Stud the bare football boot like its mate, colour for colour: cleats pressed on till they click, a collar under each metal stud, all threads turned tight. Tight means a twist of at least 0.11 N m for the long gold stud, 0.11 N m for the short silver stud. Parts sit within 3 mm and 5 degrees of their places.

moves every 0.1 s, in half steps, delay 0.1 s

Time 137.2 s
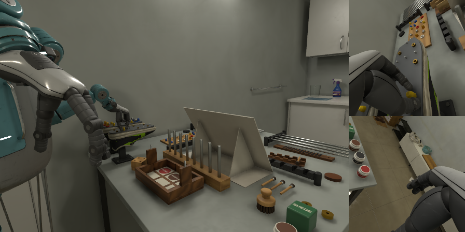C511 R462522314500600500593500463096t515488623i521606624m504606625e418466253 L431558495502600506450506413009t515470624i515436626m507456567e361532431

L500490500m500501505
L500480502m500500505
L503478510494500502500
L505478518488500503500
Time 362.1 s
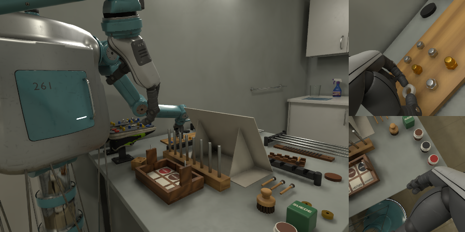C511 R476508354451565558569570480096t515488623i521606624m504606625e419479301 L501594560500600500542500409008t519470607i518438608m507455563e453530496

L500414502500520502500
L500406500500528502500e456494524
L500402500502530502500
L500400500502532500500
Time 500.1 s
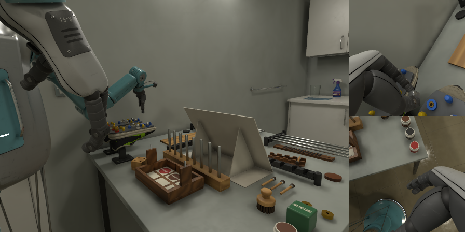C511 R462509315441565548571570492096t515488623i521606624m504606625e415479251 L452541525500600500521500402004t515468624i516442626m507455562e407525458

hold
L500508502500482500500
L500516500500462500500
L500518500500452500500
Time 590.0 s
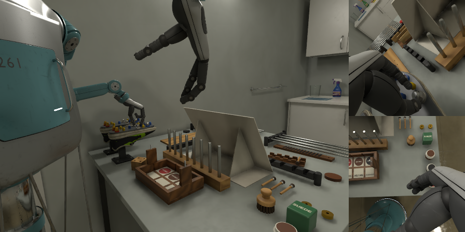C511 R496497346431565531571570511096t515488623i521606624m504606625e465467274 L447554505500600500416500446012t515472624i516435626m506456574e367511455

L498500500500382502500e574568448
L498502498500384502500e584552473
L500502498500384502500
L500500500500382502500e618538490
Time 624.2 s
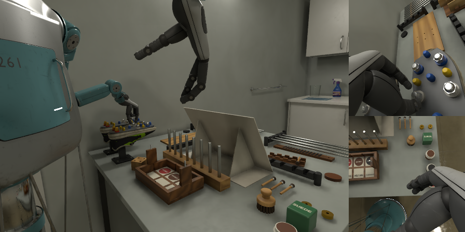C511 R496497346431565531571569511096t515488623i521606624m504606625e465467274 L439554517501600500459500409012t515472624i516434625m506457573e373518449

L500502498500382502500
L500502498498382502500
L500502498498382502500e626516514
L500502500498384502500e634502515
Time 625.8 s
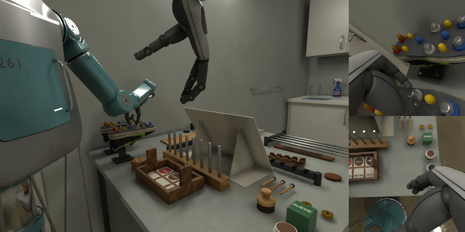C511 R496497346431565531571570511096t515488623i521606624m504606625e465467274 L439557517500600500600500493011t515472624i516434625m506457574e442521446

Lt500496500i500504500
Lt500496500i500505500
Lt500496500i500505500
Lt500498499i500503499
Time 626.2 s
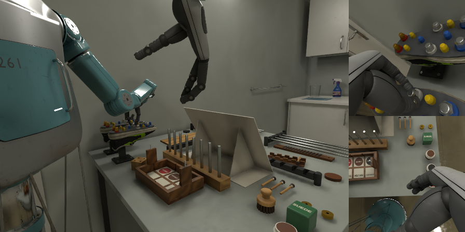C511 R496497346431565531571570511096t515488623i521606624m504606625e465467274 L439557517500600500600500494005t515468624i515439626m506457574e443520446

Lt501490497i502510496m500500498
Lt501483494i503517493m500500497
Lt502481493i504519492m500500497
L500500502500502500500t502480493i503519493m500500497
L498500502500538500500m500500497e490516473
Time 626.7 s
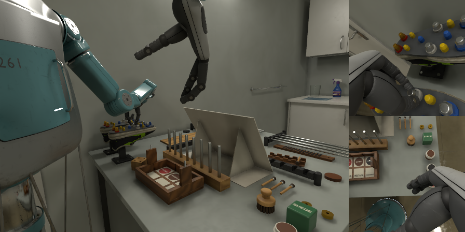C511 R496497346431565531571570511096t515488623i521606624m504606625e465467274 L439557516500600500600500494002t515466624i517440625m506457571e443520446

L498500502500584500500m500500497
L498500500500612500500m500500497
L498500502500618500500
L498500502500620500500m500500497e390540461
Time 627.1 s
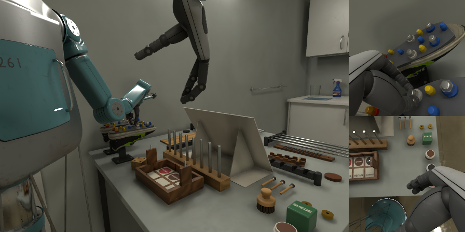C511 R496497346431565531571570511096t515488623i521606624m504606625e465467274 L439557517500600500579500439002t515466624i516440625m507457567e435527437

L500500502500620500500
L500500504500620500500
L500502504500618500500m500499498e371500515
L500500504500618498500
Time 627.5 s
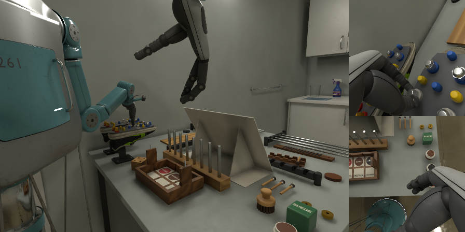C511 R496497346431565531571570511096t515488623i521606624m504606625e465467274 L439557517499600500505500400003t515466624i516441625m507456565e412533431

L500500504498618498500
L500500504498620498500
L502500502498620498500e416446577
L502500502498618498500
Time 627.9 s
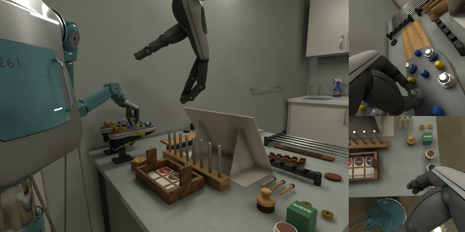C511 R496497346431565531571570511096t515488623i521606624m504606625e465467274 L439557517499600500427499431003t516466624i516441625m507456563e386528441

L502500502498618498500e476442592
L502500502498620498500
L502500502500620498500
L502500502500620500500
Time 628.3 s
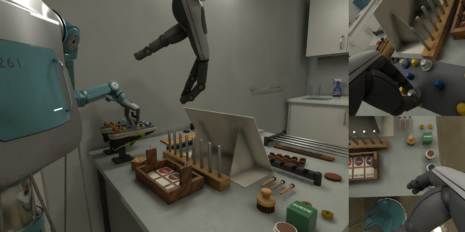C511 R496497346431565531571570511096t515488623i521606624m504606625e465467274 L439557517500600500400500510003t516466624i516441625m507456563e379515460

L502500500500620500500
L502500500498620502500
L502500500498616502500t501483494i503516494
L502500500498580502500t500493498i501507498
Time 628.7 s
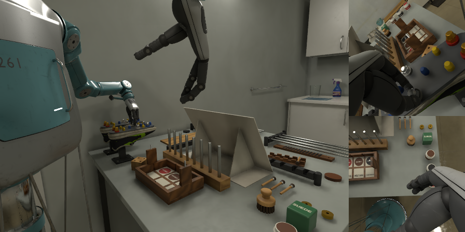C511 R496497346431565531571569511096t515488623i521606624m504606625e465467274 L439557517500600500443500582003t516466624i516441625m507456563e391502478

L500498500500534500500t499500500i500499500
Lt499501500
Lt499501500i499498500
Lt500502500i500498500
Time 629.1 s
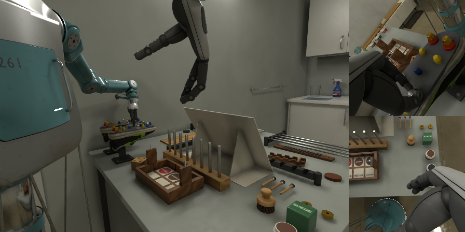C511 R496497346431565531571570511096t515488623i521606624m504606625e465467274 L439557517501600500465500594006t516468625i516439625m507456563e398497483

Lt500504500i500497500
hold
Li500498500m500501503
Lt499501500m500500504
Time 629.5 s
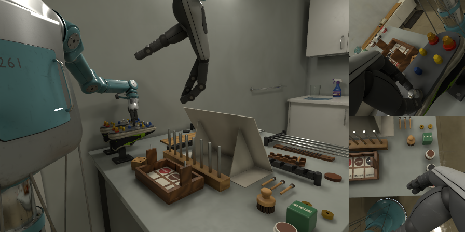C511 R496497346431565531571570511096t515488623i521606624m504606625e465467274 L439557517501600500465500594011t516472625i515436625m507456563e398497483

L500500500500498502500i500499500m500500504
L500496500500464502500t499500500m500500507e465498495
L500490502500418500500
L498486502500390498500m499500505
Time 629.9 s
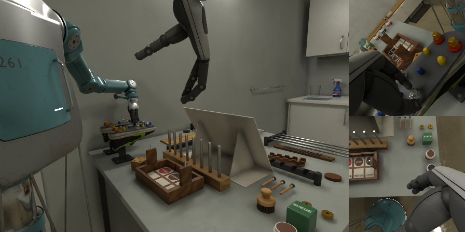C511 R496497346431565531571570511096t515488623i521606624m504606625e465467274 L440556517499600500449499586012t515472625i515434625m507456570e396497483

L496490500500384498500
L498494500500384500500
L500498500500384500500m500500501
L500500500500384498500
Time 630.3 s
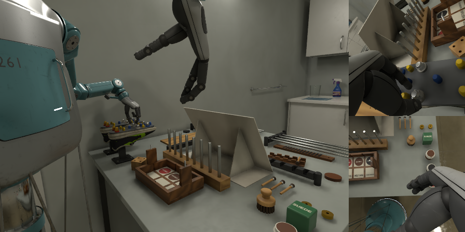C511 R496497346431565531571570511096t515488623i521606624m504606625e465467274 L439554517499600500402499520012t515472625i516434625m506456574e379506469

L498500500500384498500
L500500500500384498500
L502500498500384498500e530560425
L500500500500384498500
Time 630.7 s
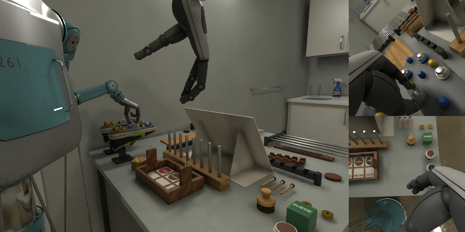C511 R496497346431565531571570511096t515488623i521606624m504606625e465467274 L439554517500600500419500441012t515472625i516434625m506457574e372516453

L498500500500384500500
L498500500500382502500
L500500498500382502500
L502500498500382502500
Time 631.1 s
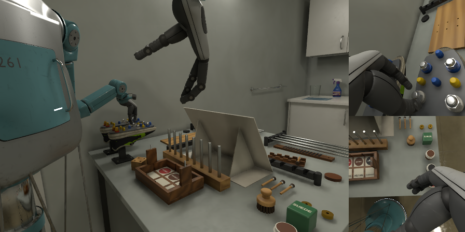C511 R496497346431565531571569511096t515488623i521606624m504606625e465467274 L438554517501600500490500401012t515472625i516434625m506457574e388528440

L500502498498384502500
L500504500498384502500
L500504500498382502500e647478512
L502508500498382502500e669458508
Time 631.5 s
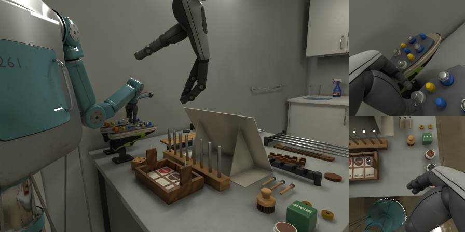C511 R496497346431566531571569511096t515488623i521606624m504606625e465467274 L438555517501600501567500426012t515472625i516434625m506457574e415531439

L504514498498386502500e668434516
L504514496498422502500e610442517
L504506498498468502500e545470510
L500502498
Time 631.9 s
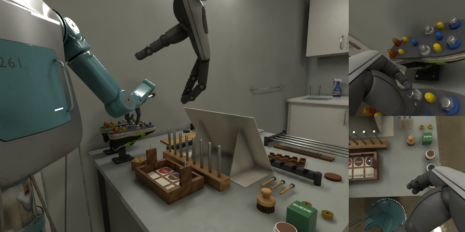C511 R496497346431565531571570511096t515488623i521606624m504606625e465467274 L439557517500600501599500483012t515472625i516434625m506456574e445521442

hold
hold
hold
L500500502500490500500e515488507
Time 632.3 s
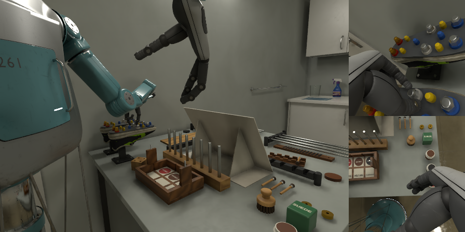C511 R496497346431565531571570511096t515488623i521606624m504606625e465467274 L439557517500600500599500483012t515472625i516434625m506456574e446520442

L500500502500480500500t500497500i500503500e527478510
Lt500494500i500505500
Li500505500
Lt500495500i500505500
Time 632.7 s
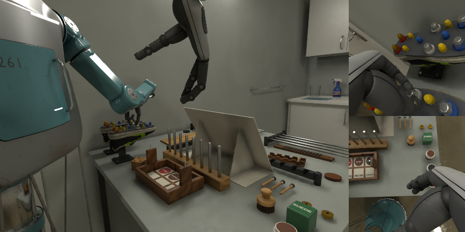C511 R496497346431565531571570511096t515488623i521606624m504606625e465467274 L439557517500600500600500492006t515468625i516438626m506456574e449517443

Li500501500
Lt500493497i501508497m500500499
Lt501485494i502515494m500500497
Lt502479492i504521492
L500500500500506500500t502480493m500500497e507498493
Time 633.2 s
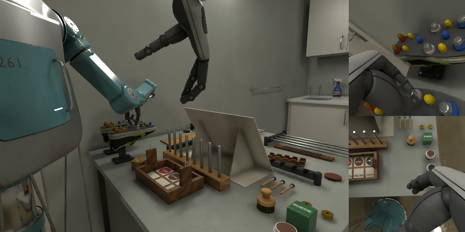C511 R496497346431565531571570511096t515488623i521606624m504606625e465467274 L439557517500600500600500492003t515466624i516440625m506456573e449517443

L500500500500546500500m500500497e503514460
L498500502500590500500m500500497e466542435
L498500502500614500500t504481493m500500497
L498500502500618500500e411558443
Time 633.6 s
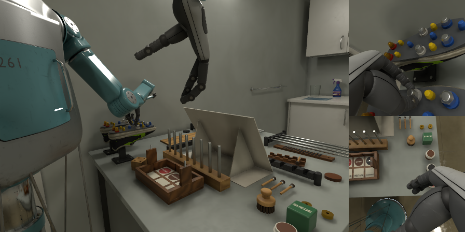C511 R496497346431565531571570511096t515488623i521606624m504606625e465467274 L439557517500600500592500461002t514466624i519441625m506456569e447521436

L498500502500618500500t505480493m500500497
L498500504500620500500
L500500504500620500500i500518492m500500497e380528502
L500500504500618498500
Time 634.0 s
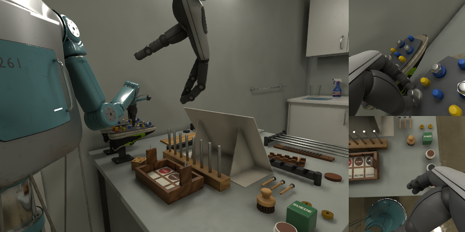C511 R496497346431565531571570511096t515488623i521606624m504606625e465467274 L438557517499600500531500405003t515466624i519441625m506456566e428531427

L500500504500618498500
L500500504500620498500i503517493m500499498
L500500504498620498500
L500500504498618498500e415460585
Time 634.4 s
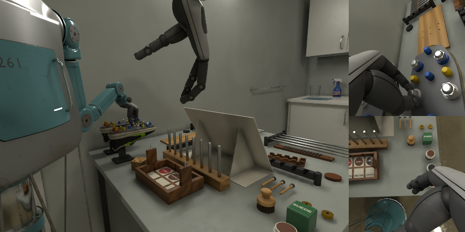C511 R496497346431565531571570511096t515488623i521606624m504606625e465467274 L439557517499600501449500414003t517467624i516441625m506456564e402532434

L500500504498618498500
L502500502498618498500e466446599
L502500502498618500500
L502500502500620500500
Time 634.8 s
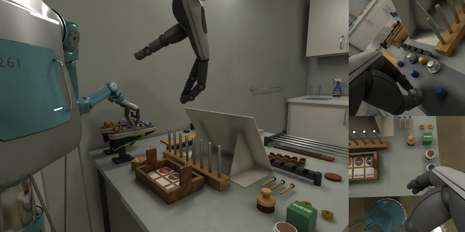C511 R496497346431565531571570511096t515488623i521606624m504606625e465467274 L439557517500600500402500482003t518467624i516441625m506455562e388523453

L502500502498620500500
L502498502498620500500t499479492
L504498500498618500500e548410592
L502498500498610500500t498484494i502514495e549408580
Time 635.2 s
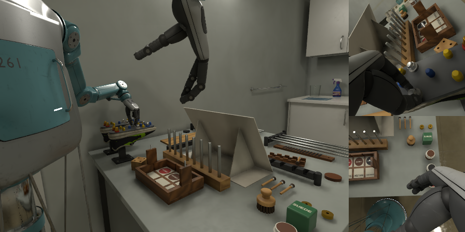C511 R496497346431565531571569511096t515488623i521606624m504606625e465467274 L439557517500600501422500563003t519466624i516441625m506455562e392509473

L500498502498570500500t500495499i501504499
L500498502500528500500t500501500i500499500
Lt500502500i500499500
L500500502500500502500t499502500i500499500
